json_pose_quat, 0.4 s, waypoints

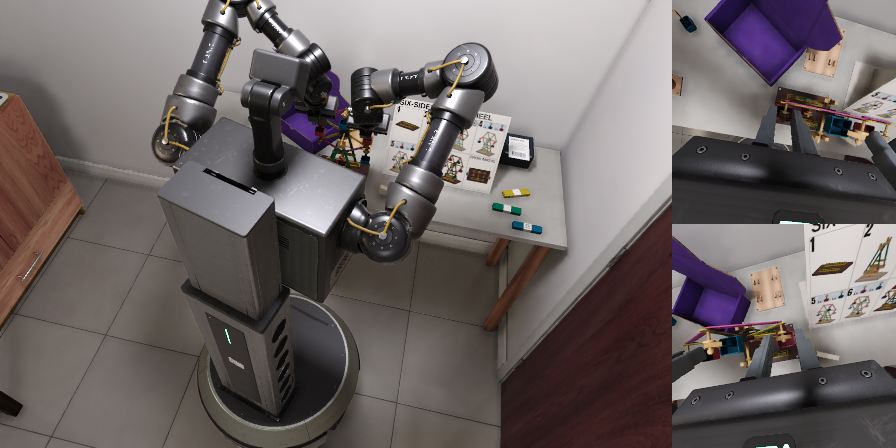R 494 -32 212, 54 15 -83, 27 -96 0, 30. L 460 111 206, 36 10 -93, 27 -96 0, 21. Base. Camera -501 -404 1174, 54 25 -80, 47 -88 5
{"right": {"position": [0.494, -0.032, 0.212], "rotation": [0.042, -0.947, -0.129, -0.291], "gripper": 0.030}, "left": {"position": [0.460, 0.111, 0.206], "rotation": [0.025, -0.973, -0.134, -0.188], "gripper": 0.021}, "base": [0.000, 0.000, 0.000]}

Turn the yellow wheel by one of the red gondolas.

{"right": {"position": [0.476, -0.123, 0.338]}, "left": {"position": [0.462, 0.102, 0.217], "gripper": 0.018}}
